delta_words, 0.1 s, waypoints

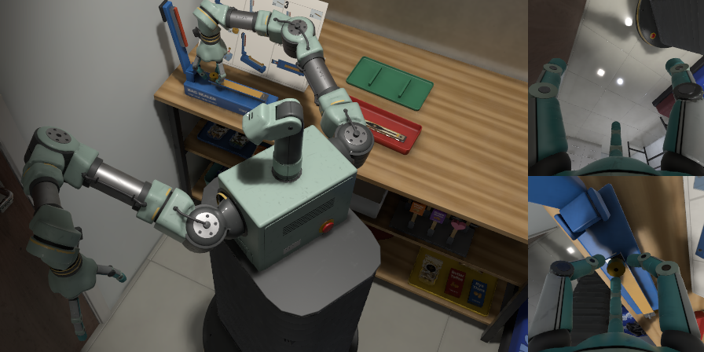R -151 1309 1372, 0 100 0, 99 0 10, 38, tips 0 -26 146, 23 13 146, -24 13 146. L -366 1137 518, 0 100 0, 82 0 57, 142, tips 0 82 147, 71 -41 147, -71 -41 147. Camera 2187, 1 80 59, 100 -1 0

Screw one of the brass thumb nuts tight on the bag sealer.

R left 1 tipaway 0 close 6t500504500i496498500m503498500 L right 0 ccw 1
